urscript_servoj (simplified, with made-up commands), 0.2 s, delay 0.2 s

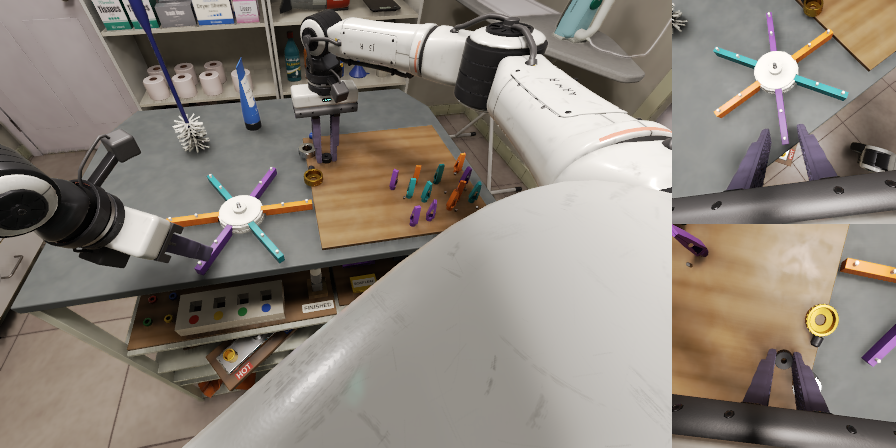R joints 85 47 -90 56 -91 85 39, 574 -426 23, 0 0 -100, 50 87 0, 24. L joints 82 18 -85 95 76 -68 16, 493 -64 68, 21 -38 -90, -88 -48 0, 40. Torso joints 383. Base. Head -42 50. Camera 127 -52 468, 47 -43 -77, -67 -74 0
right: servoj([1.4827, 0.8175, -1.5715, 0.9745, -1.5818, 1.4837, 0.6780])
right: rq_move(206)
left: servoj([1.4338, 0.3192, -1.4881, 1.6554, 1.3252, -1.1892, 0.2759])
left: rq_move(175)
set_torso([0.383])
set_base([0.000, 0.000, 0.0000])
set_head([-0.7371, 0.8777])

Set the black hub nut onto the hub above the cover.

right: servoj([1.5324, 0.8254, -1.5620, 1.0094, -1.5805, 1.5407, 0.6738])
right: rq_move(254)
left: servoj([1.4084, 0.2986, -1.5016, 1.6211, 1.3025, -1.1663, 0.2652])
set_base([0.000, 0.000, 0.0002])
set_head([-0.7353, 0.8776])
